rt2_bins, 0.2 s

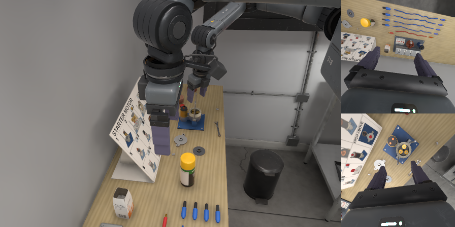R 501 -260 186, 10 -9 -99, -67 -74 0, 67. L 518 322 479, 0 0 -100, 0 100 0, 94. Base. Camera 440 679 797, 15 -78 -60, -98 -17 -3

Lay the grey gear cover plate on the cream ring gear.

0 123 162 119 115 115 147 159 128 128 128 128 128 128 0 128 128 128
